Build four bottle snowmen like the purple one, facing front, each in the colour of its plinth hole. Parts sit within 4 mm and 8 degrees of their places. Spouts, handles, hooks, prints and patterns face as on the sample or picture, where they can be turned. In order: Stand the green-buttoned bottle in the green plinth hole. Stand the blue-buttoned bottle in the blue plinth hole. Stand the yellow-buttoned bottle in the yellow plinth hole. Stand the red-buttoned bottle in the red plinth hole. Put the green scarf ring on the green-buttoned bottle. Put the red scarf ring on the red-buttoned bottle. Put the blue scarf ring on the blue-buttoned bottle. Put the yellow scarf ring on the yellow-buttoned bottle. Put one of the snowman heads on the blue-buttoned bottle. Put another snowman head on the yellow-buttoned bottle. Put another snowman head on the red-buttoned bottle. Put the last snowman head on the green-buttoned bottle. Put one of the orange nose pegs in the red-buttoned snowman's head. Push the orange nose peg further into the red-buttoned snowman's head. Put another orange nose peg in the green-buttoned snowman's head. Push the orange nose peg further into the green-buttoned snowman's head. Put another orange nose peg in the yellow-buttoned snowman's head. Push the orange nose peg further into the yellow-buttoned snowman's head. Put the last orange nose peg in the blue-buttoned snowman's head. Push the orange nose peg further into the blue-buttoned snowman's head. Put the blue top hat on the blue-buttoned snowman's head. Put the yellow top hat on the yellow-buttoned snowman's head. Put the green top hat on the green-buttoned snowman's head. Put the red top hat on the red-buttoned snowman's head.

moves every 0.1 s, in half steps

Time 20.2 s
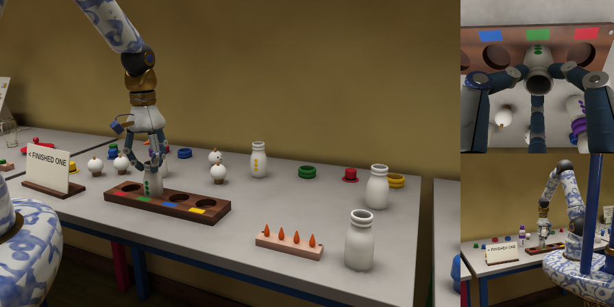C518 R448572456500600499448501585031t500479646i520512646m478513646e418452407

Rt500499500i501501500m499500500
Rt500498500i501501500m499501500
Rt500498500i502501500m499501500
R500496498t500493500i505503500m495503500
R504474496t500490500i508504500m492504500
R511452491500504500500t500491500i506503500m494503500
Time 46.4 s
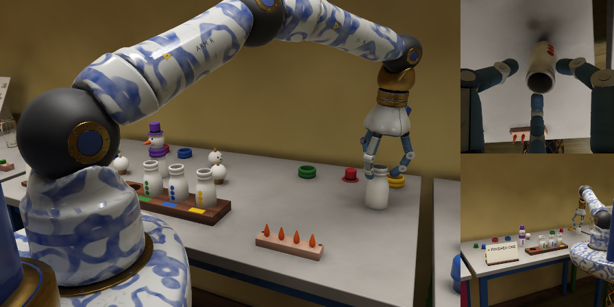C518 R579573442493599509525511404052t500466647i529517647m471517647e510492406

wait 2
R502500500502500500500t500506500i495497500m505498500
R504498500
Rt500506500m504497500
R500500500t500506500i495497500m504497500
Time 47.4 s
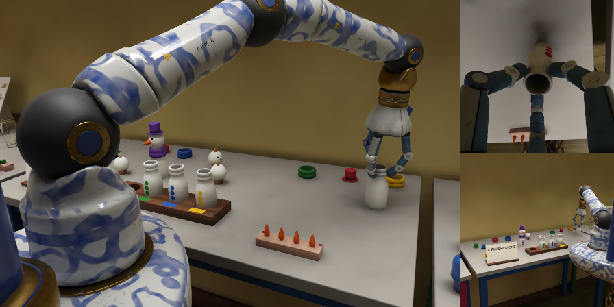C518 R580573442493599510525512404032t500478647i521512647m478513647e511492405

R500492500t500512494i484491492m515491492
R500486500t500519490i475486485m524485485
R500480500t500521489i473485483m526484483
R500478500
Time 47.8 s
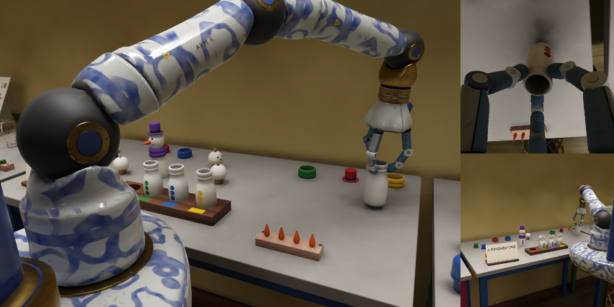C518 R580571442493599510525512404028t500479646i519511646m480512646e511491405

R500484500m525485485
Ri475486484
hold
hold
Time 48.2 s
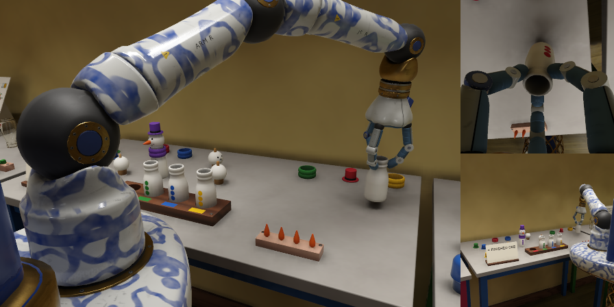C518 R580569442493599510525512404028t500479646i519511646m480512646e510490405

R486478501
R468454504500494500500
R438444508502482498500e442436508
R415446512502468496500
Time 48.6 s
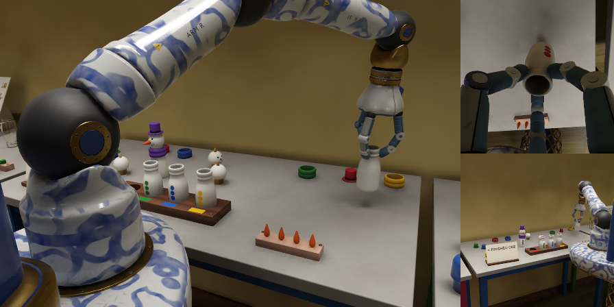C518 R573561443493599511532512406028t500479646i519511646m480512646e503482406

R401450515500456494500
R399456515500448494500
R401464515500440494500
R403468515500436494500
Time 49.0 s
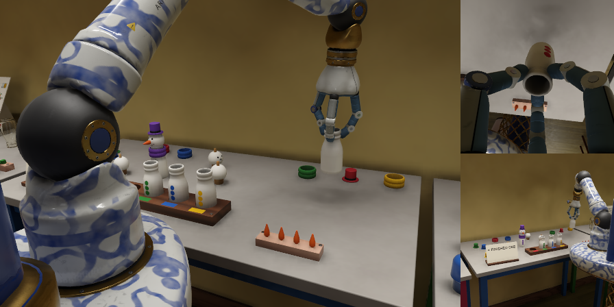C518 R551552446495599509565510425028t500479646i519511646m480512646e486465403

R405470514500434494500
R409472514500432494500
R411474514500430494500
R413476514500430494500
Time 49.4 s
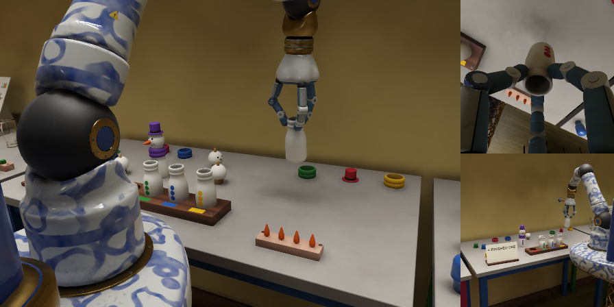C518 R531546449497600508594505467028t500479646i519511646m480512646e473455396

R417476514500430494500m525484484
R419478513498428494500
R419480512498428494500
R419480513498428494500
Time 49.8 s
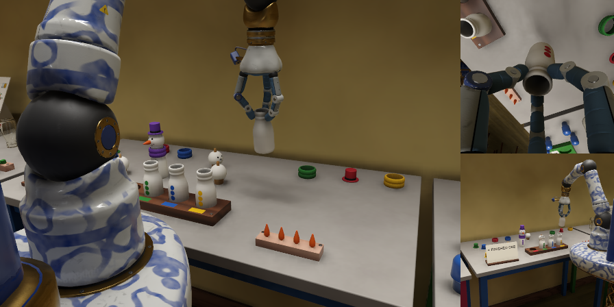C518 R513541452499600506598499521028t500479646i519511646m480512646e466450389

R421480513498428496500
R423482511498428496500
R421484511498428494500
R419484512496428494500
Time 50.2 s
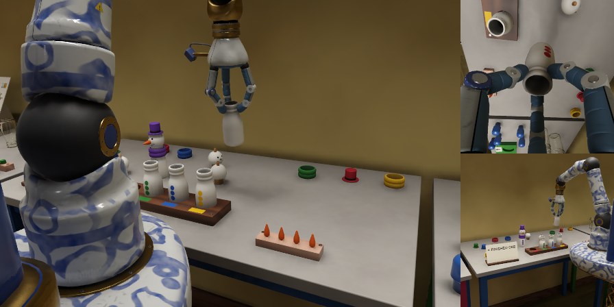C518 R495537454501600505572496569028t500479646i519511646m480512646e460447383

R419486513496428496500
R419488513496428496500
R419490513496430496500
R417494514496430496500
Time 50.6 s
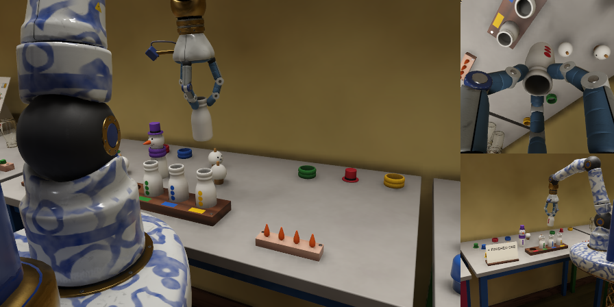C518 R477534457503600503525497597028t500479646i519511646m480512646e457445381

R415496514494430498500
R413500512494430498500
R411508514496432498500
R407516514496432498500
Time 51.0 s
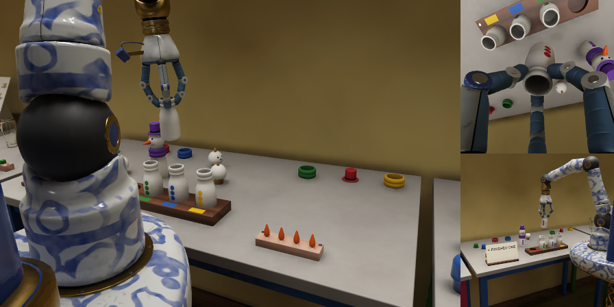C518 R458534460505600501471500596028t500479646i519511646m480512646e453446383

R409526514494434496500
R409540514494438498500
R417560514494442498500
R431576511496448498500
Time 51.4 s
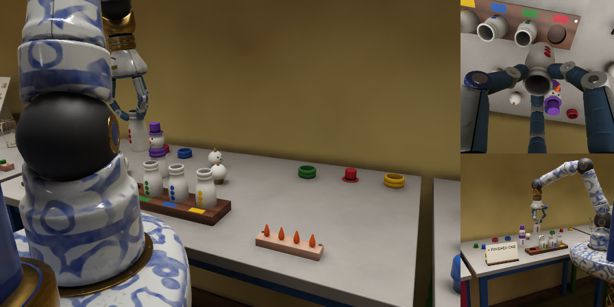C518 R438544463507600499430506571028t500479646i519511646m480512646e449449391

R452584507496456500500
R470584504498466500500i475487485m525483484
R486568501500480502500
R496548498
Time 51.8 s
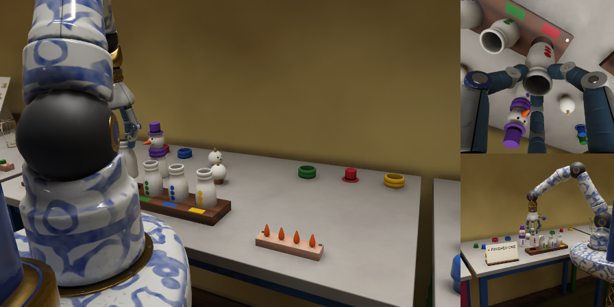C518 R430561465508600498414507551028t500479646i519512646m479511646e446455400

R500524500500498500500
hold
hold
hold
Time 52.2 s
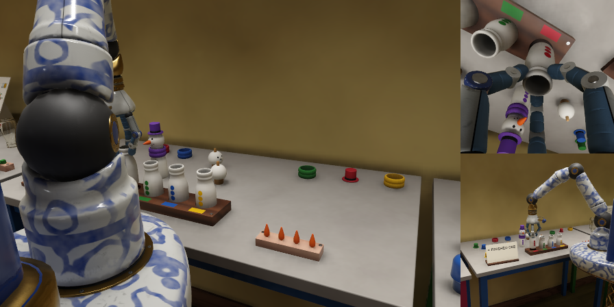C518 R430564465508600498414507550028t500479646i519512646m479511646e446456401

hold
R502506498502498500500
R504514498502496500500
R504516500
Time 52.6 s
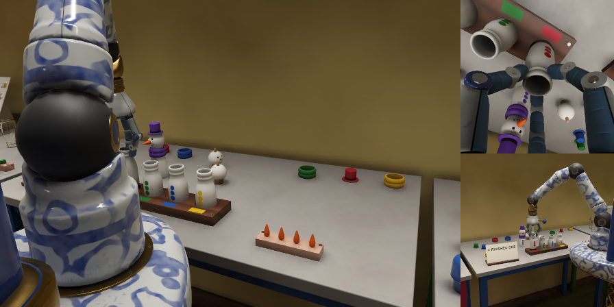C518 R431566464508600499413507548028t500479646i519512646m479511646e446456402

R502516500i475486485m526485484
R500516500
R500518500
R500518500
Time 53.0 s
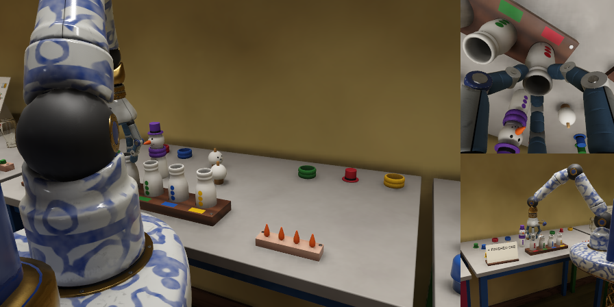C518 R431570464508600499413507548028t500479646i519512646m480512646e446457403

R500514498
R500508498
R500502500
hold
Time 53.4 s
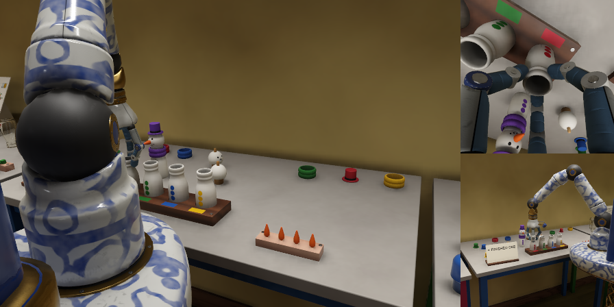C518 R431572464508600499413507548028t500479646i519512646m480512646e445458404

hold
Rt500515493i481489490m520488489
Rt500505498i493496497m507496497
Rt500499500i500501500m499500500
Rt500499500i501501500m499500500
Rt500499500i501501500m499501500
R502496500t500498500i502501500m499501500
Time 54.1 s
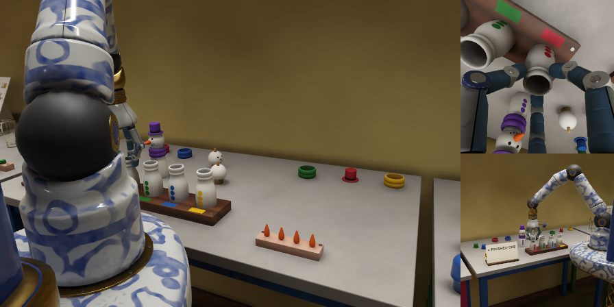C518 R431572464508600499413507548034t500477646i521513647m477513647e445458404

R504474500t500494500i505502500m496503500
R514450503t500488500i509505500m491505500
R545442509500504500500t500485500i512507500m488507500
R575448517502510500500m492505500
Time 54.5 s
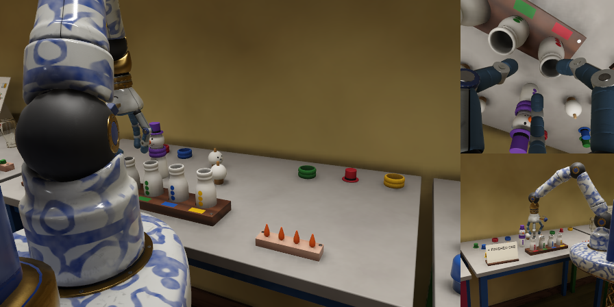C518 R438562466508600500414507550058t500463646i531519647m468519647e448455400

R596464524502516500500t500494500i506503500
R608480525504520500500
R612494525504522500500m499500500
R612500525506524500500
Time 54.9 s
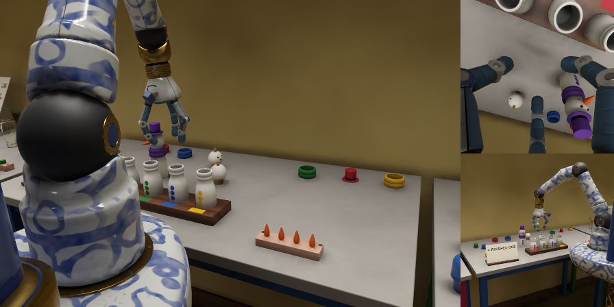C518 R461558471507600501423505563065t500460646i535520647m465520647e456454399

R610504525506526500500
R610508525506528500500
R610512525506530500500
R610514525508532499500
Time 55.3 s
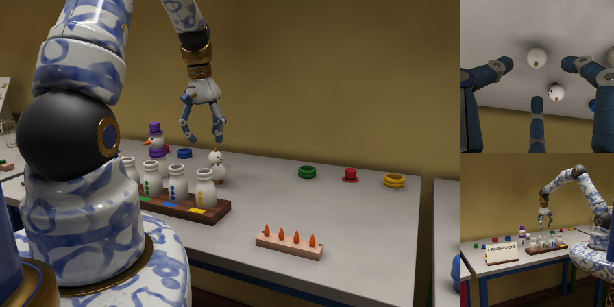C518 R486560477507600504438501579065t500460646i535520647m465520647e464458404

R610516525508532499500
R608516525508530501500
R610518525508530501500
R610520525508530501500
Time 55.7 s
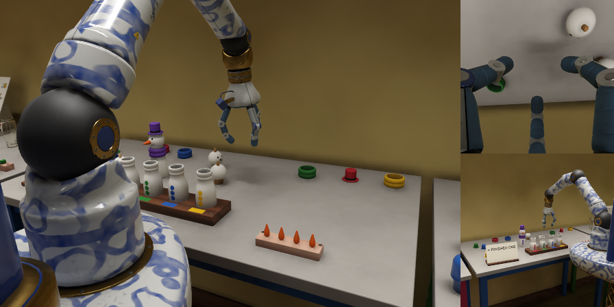C518 R510564482507599507459496591065t500460646i535520647m465520647e474466409

R608524525506528502500
R608526525506526502500
R608530525506524500500
R604534523506520500500
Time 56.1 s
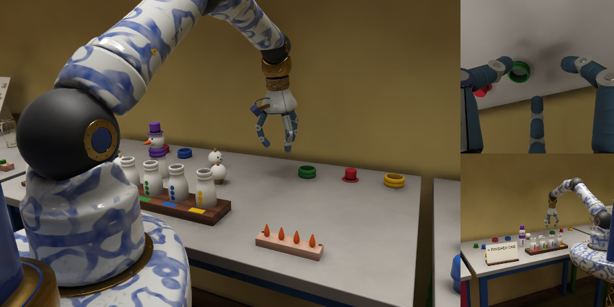C518 R534570487507599509477493597065t500460646i535520647m465520647e487479416

R590540522506516500500
R575542519504512500500
R551540513
R527536508502502500500
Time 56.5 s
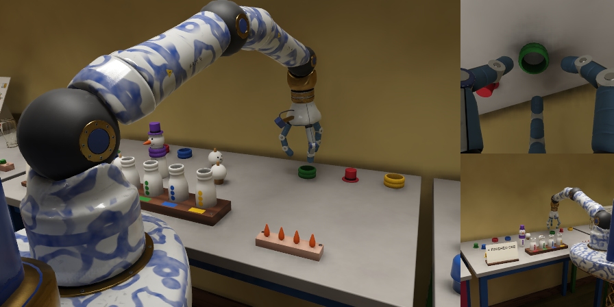C518 R548579490507599510484491598065t500460646i535520647m465520647e497496420

R510520503
hold
hold
hold
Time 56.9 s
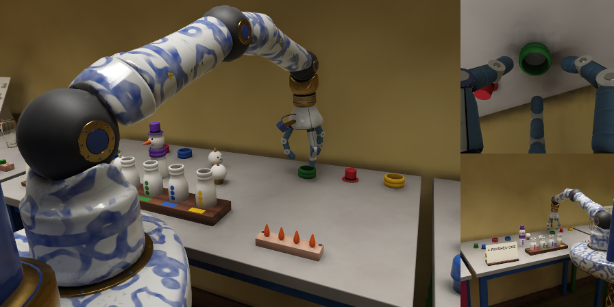C518 R549581491507599511484490598065t500460646i535520647m465520647e498499420

hold
R500516498
R500532496
R500540498
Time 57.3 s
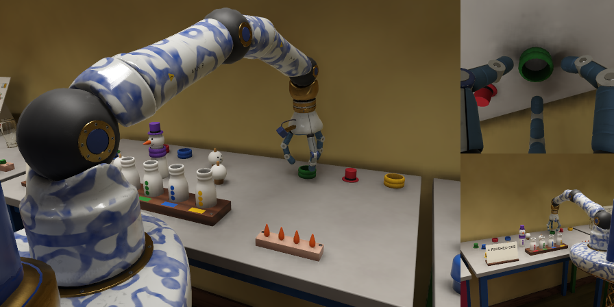C518 R549585490508599511484490598065t500460646i535520647m465520647e498500420

R500538500
R500530500
R500524500
R498514500
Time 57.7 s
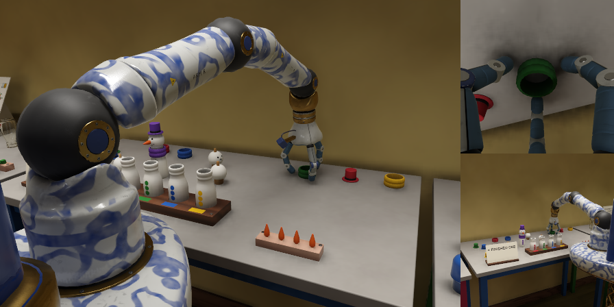C518 R549592490507599511484490598065t500460646i535520647m465520647e499503421

hold
R500500500
hold
Rt500502500i498498500m503499500
R502500498t500505500i496497500m505498500
R502502498
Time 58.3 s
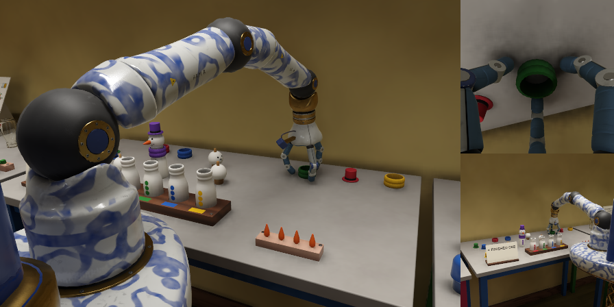C518 R549592490508599511484490598061t500461646i533519647m467519647e499503421

Rt500505500i496498500m504497500
Rt500505500i495498500m504497500
Ri496498500m504497500
Rt500504500i496498500m504497500
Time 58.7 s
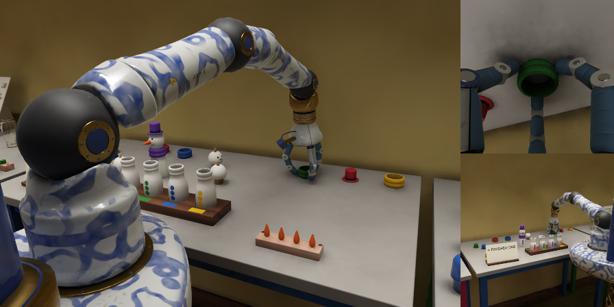C518 R549592490508599511484490598049t500467646i528516647m472516647e499503421

R502500500t500504500i496497500m505497500
Rt500502500i500499500m501500500
R500494500t500505498i492495497m508496497
R500486500t500511496i484491493m516491493
